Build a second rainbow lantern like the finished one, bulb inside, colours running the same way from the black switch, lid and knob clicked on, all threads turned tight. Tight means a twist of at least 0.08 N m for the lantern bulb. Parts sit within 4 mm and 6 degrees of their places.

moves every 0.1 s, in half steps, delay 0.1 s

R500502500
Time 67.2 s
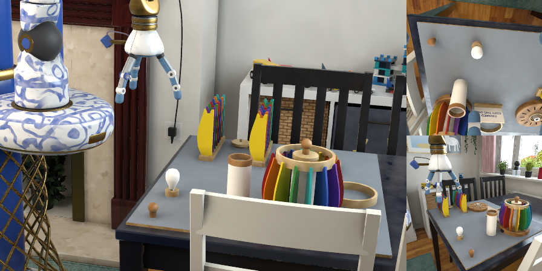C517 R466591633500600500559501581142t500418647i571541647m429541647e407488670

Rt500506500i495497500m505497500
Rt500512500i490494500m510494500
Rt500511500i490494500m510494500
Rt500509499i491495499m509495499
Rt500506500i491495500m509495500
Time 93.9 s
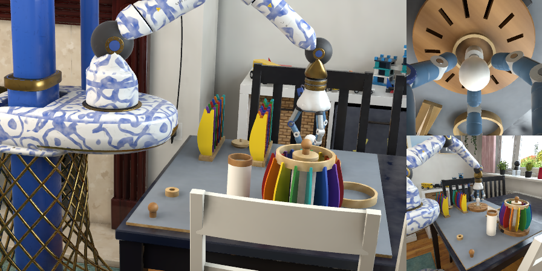C517 R579635693500600500599500487044t500470647i526515646m474515646e512527699

R500500500500390500500
R500500500500392498500e499492475
R498502500500392498500
R498502500500390500500
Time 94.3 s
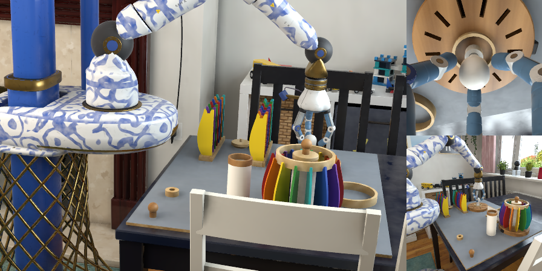C517 R579635694500600500578499562044t500470647i526515646m474515646e512526693

R500502500500390500500
R500502500500392498500
R500502500500390498500
R500502500498390498500
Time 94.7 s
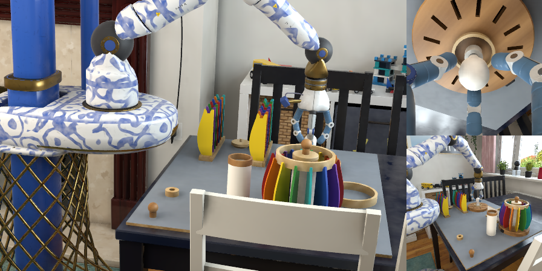C517 R579635694500600500509500600044t500470647i526515646m474515646e513526686

R500502500498392498500
R500502500500392500500
R498502498500390500500
R500502500500390498500
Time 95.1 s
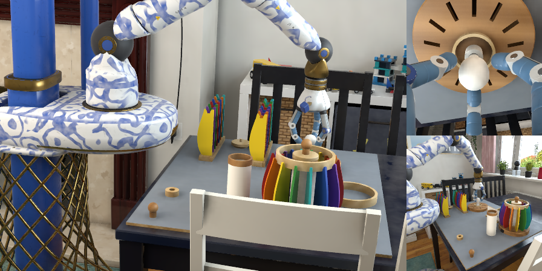C517 R579635693500600500434500575044t500470647i526515646m474515646e513527680

R500502500500390498500
R500502500500390498500e499504475
R500502498500398498500
R500500500500436500500
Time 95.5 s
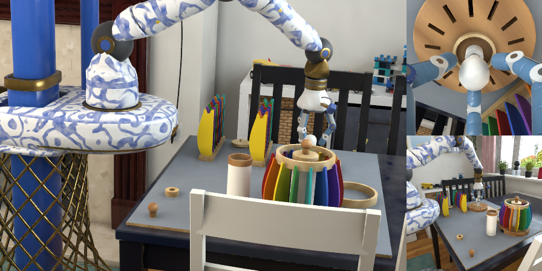C517 R579635693500600500400500505044t500470647i526515646m474515646e513529673

R500502500500476500500
hold
R498502500
Rt500503500i498499500m502499500
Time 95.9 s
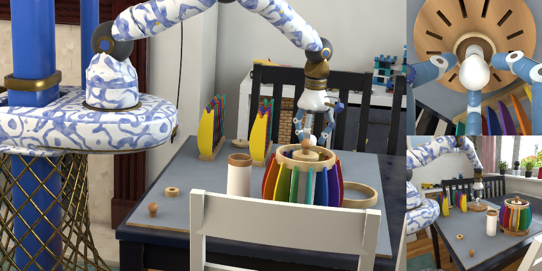C517 R579635694500600500401500485044t500470647i526515646m474515646e514530671

Rt500505500i496497500m503498500
Rt500505500m503498500
Rt500505500i496497500m503498500
Rt500505500i496498500m503498500
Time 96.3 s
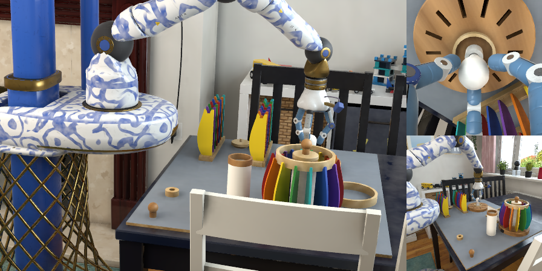C517 R579635693500600500401500485036t500475647i522513646m477513646e513530671

Rt500501499i496498500m503498500
Rt500500499i500501500m504498500
Rt500504498i497498498m503499499
R500502500500508500500t500510497i491494496m508496497
R500502500500544500500t500512496i488493494m510494495
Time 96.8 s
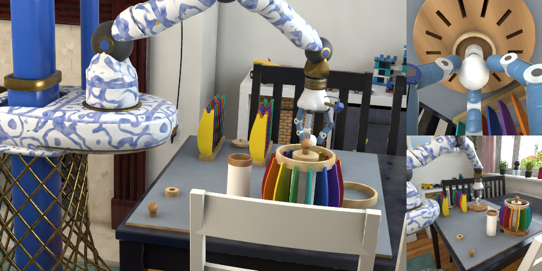C517 R579635693500600500401500486031t500476646i520512646m479512646e513530671

R500502500500582500500i488493495
R500502500500604502500m511493495
R500502500500608502500t500512496i486492494m512492494
R500502500500608502500t500513495i485491493m513491493
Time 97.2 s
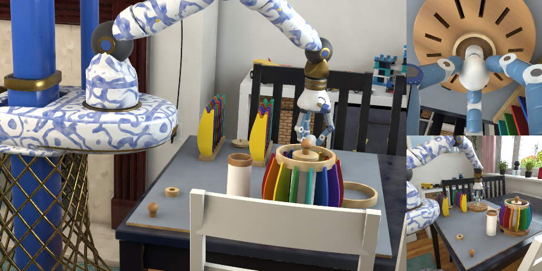C517 R579635693500600500410500544029t500478646i520511646m480512646e513528675

R498502500500606500500t500513495i484490492m514490493
R500502500500606500500
R500502500500608502500
R500504500502608502500
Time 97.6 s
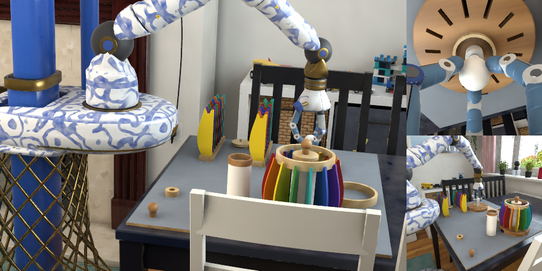C517 R579635693500600500468500595029t500478646i519511646m480512646e513527681

R500504500502608500500
R500504500500608500500
R500504500500608502500
R500504500500608502500e497500538
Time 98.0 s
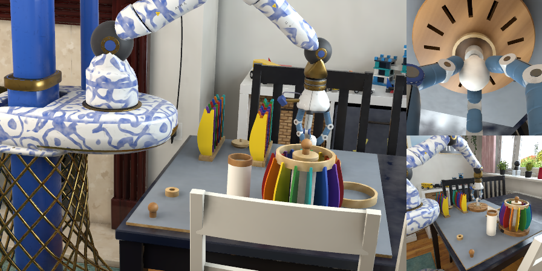C517 R579635693501600500545500590029t500478646i519511646m480512646e512526688

R500504500502608502500
R500504500502606500500
R500504498500608500500
R500504500500608502500
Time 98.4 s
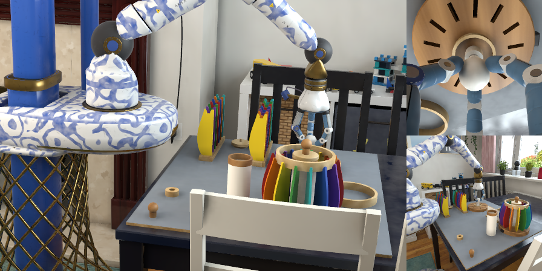C517 R579635694500600500595499531029t500478646i519511646m480512646e512527694

R500504500500608502500
R500504498500608500500
R500504498500606500500
R500504498500608500500
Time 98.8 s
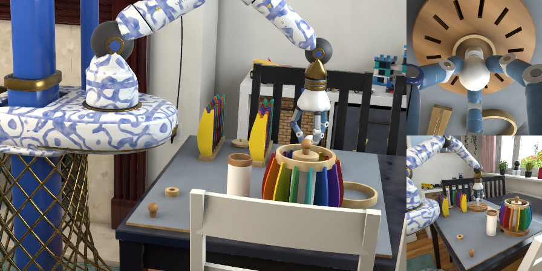C517 R579635694500600500589500454029t500478646i520511646m480512646e512528701

R500506498500608502500e495510536
R500506500500608500500
R500506500500608500500
R498506500500608500500
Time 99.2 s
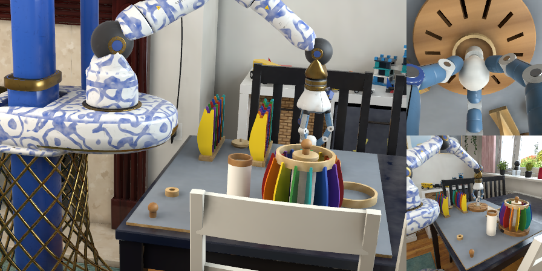C517 R579635694500600500530500405029t500478647i519511646m480512646e511530708

R498506498500608502500
R498506498500606502500
R498506500500608502500
R498506500500606500500e498518530
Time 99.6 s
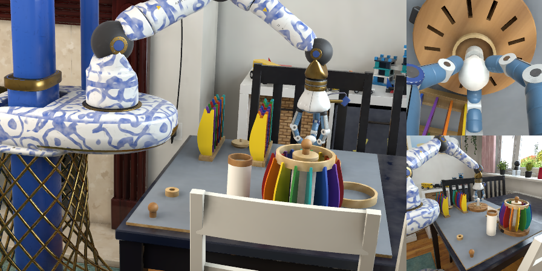C517 R579635693500600500453500412029t500478647i519511646m480511646e511533713

R498506500500602500500
R500506500500582502500
R500506500500560502500m513489492
R500506498500542500500
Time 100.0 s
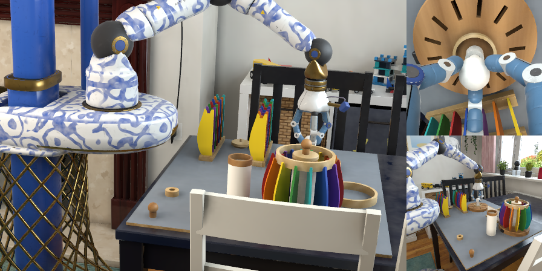C517 R579635694500600500409500459029t500478647i520510646m481513646e511537718

R498506500500534500500i483492492m512487492
R498506498500528502500
R500506498500524502500i482494492m510486493
hold
